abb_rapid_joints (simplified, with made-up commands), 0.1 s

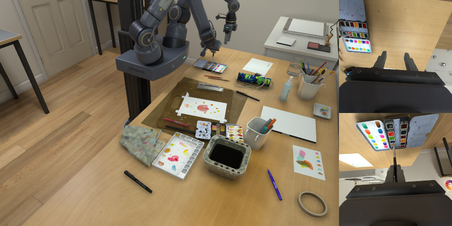R joints -61 57 -27 116 -75 -41 38, 322 186 862, 0 72 -70, -100 0 0, 7. L joints -10 20 -41 118 -7 37 -22, 348 366 871, 0 0 -100, -2 100 0, 50. Torso joints 488. Base. Camera 745 -1110 1438, -39 67 -63, 87 50 1
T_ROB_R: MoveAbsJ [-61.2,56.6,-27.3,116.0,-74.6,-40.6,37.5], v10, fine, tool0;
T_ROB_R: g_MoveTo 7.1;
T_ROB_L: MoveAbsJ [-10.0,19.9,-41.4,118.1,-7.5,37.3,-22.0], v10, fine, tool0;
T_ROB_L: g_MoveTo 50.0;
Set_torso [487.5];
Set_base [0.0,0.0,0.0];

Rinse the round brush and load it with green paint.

T_ROB_R: g_MoveTo 0.3;
